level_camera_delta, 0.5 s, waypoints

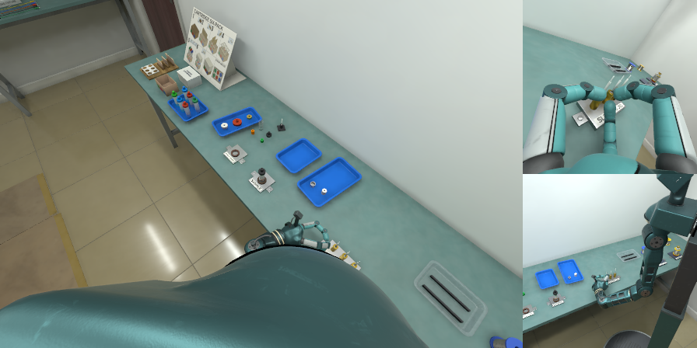R 223 739 211, 98 3 -17, -17 0 -98, 13, tips 0 -15 136, 13 7 137, -13 7 136. Base. Camera 817, 0 84 55, 100 0 0

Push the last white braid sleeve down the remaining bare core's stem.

R439460511505501529499t500500500i500500500m500500500 B500500500
